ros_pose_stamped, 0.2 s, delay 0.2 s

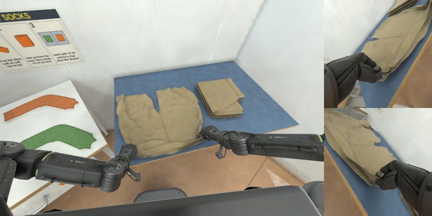R 378 -247 45, 12 6 -99, 87 47 13, 0, tips 13 41 102, 18 50 106, 3 41 106, -11 39 102, -23 40 92. L 326 105 46, 13 -3 -99, -96 24 -13, 0, tips 13 -33 105, 18 -45 106, 4 -42 105, -11 -38 102, -23 -40 92. Base. Head -5 52. Camera 127 -8 656, 61 -6 -79, -9 -100 0
right_pose: {position: {x: 0.3784, y: -0.2472, z: 0.0449}, orientation: {x: 0.510, y: 0.857, z: 0.056, w: 0.036}}
right_gripper: {position: 0.0000}
right_thumb: {thumb_x: 0.0133, thumb_y: 0.0411, thumb_z: 0.1025}
right_index: {index_x: 0.0184, index_y: 0.0503, index_z: 0.1055}
right_middle: {middle_x: 0.0032, middle_y: 0.0409, middle_z: 0.1057}
right_ring: {ring_x: -0.0105, ring_y: 0.0386, ring_z: 0.1018}
right_little: {little_x: -0.0230, little_y: 0.0403, little_z: 0.0921}
left_pose: {position: {x: 0.3258, y: 0.1049, z: 0.0462}, orientation: {x: -0.615, y: 0.785, z: -0.052, w: 0.041}}
left_gripper: {position: 0.0000}
left_thumb: {thumb_x: 0.0132, thumb_y: -0.0327, thumb_z: 0.1051}
left_index: {index_x: 0.0183, index_y: -0.0446, index_z: 0.1062}
left_middle: {middle_x: 0.0038, middle_y: -0.0423, middle_z: 0.1049}
left_ring: {ring_x: -0.0108, ring_y: -0.0383, ring_z: 0.1025}
left_little: {little_x: -0.0232, little_y: -0.0400, little_z: 0.0920}
base: {forward: 0.0000, left: 0.0000, turn_left: 0.000}
head: {pan: -0.092, tilt: 0.916}

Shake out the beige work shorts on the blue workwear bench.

right_pose: {position: {x: 0.3623, y: -0.2495, z: 0.0286}, orientation: {x: 0.511, y: 0.858, z: 0.045, w: 0.029}}
right_gripper: {position: 0.0004}
right_thumb: {thumb_x: 0.0194, thumb_y: 0.0771, thumb_z: 0.0737}
right_index: {index_x: 0.0166, index_y: 0.0260, index_z: 0.0929}
right_middle: {middle_x: 0.0047, middle_y: 0.0274, middle_z: 0.0970}
right_little: {little_x: -0.0229, little_y: 0.0403, little_z: 0.0922}
left_pose: {position: {x: 0.3094, y: 0.1022, z: 0.0308}, orientation: {x: -0.616, y: 0.786, z: -0.041, w: 0.036}}
left_thumb: {thumb_x: 0.0205, thumb_y: -0.0773, thumb_z: 0.0729}
left_index: {index_x: 0.0141, index_y: -0.0165, index_z: 0.0901}
left_middle: {middle_x: 0.0043, middle_y: -0.0300, middle_z: 0.0975}
left_ring: {ring_x: -0.0104, ring_y: -0.0387, ring_z: 0.1021}
left_little: {little_x: -0.0232, little_y: -0.0402, little_z: 0.0919}
